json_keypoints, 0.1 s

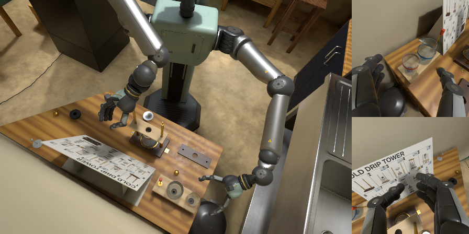R 591 -220 325, 52 -50 -69, -68 -73 3, 25, tips 0 -22 145, 23 21 147, 0 21 147, -23 21 147. L 779 214 154, 36 -76 -55, -91 -42 -1, 119, tips 0 70 145, 23 -67 147, 0 -67 147, -23 -67 147. Base. Camera 900 13 1039, -46 2 -89, -13 99 9
{"right": {"points": [529.4, -159.7, 408.5, 606.4, -203.7, 324.6, 576.1, -236.5, 325.9], "thumb": [0.0, -21.7, 145.0], "index": [23.0, 20.8, 147.1], "middle": [0.0, 20.5, 147.0], "ring": [-23.0, 20.6, 147.0]}, "left": {"points": [735.9, 304.5, 219.9, 715.5, 184.2, 153.9, 841.8, 243.0, 154.7], "thumb": [0.0, 69.7, 145.3], "index": [23.0, -67.4, 146.9], "middle": [0.0, -67.4, 146.9], "ring": [-23.0, -67.4, 146.9]}, "base": [0.0, 0.0, 0.000]}

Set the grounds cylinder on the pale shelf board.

{"right": {"points": [529.8, -159.5, 408.2, 606.8, -203.6, 324.4, 576.5, -236.3, 325.6], "thumb": [0.0, -21.9, 145.0], "index": [23.0, 20.9, 147.1], "middle": [0.0, 20.4, 146.9], "ring": [-23.0, 20.5, 147.0]}, "left": {"points": [736.5, 304.0, 199.0, 723.9, 187.3, 133.1, 834.5, 238.8, 133.8], "thumb": [0.0, 60.2, 145.3], "index": [23.0, -57.4, 146.9], "middle": [0.0, -57.4, 146.9], "ring": [-23.0, -57.4, 146.9]}}
